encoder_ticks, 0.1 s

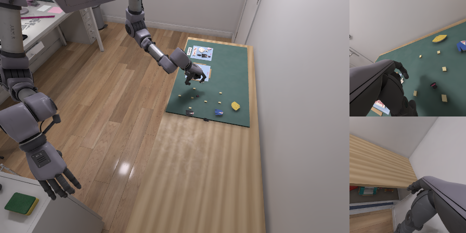R joints 1 26 110 22 -73 9, 486 -386 1039, 0 0 -100, 100 0 0, 96, tips 15 -12 123, 26 105 124, 5 106 125, -16 106 122, -40 102 103. L joints -17 -1 98 -38 -73 83, 316 366 887, 0 0 -100, -27 -96 0, 35, tips 15 -12 113, 24 -80 114, 5 -43 74, -11 -40 66, -27 -37 59. Torso joints 720. Base. Camera 876 -283 1654, -46 41 -79, 64 77 3
2058,2343,3303,2294,1223,2152,96,15,-12,123,26,105,124,5,106,125,-16,106,122,-40,102,103,1853,2042,3163,1620,1215,2995,35,15,-12,113,24,-80,114,5,-43,74,-11,-40,66,-27,-37,59,720,0,0,2048

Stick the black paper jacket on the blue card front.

2058,2342,3303,2295,1222,2152,96,15,-12,123,26,105,124,5,106,125,-16,106,122,-40,102,103,1853,2042,3163,1619,1214,2995,35,15,-12,113,24,-81,114,5,-43,74,-11,-40,66,-27,-37,59,720,23,-45,2053
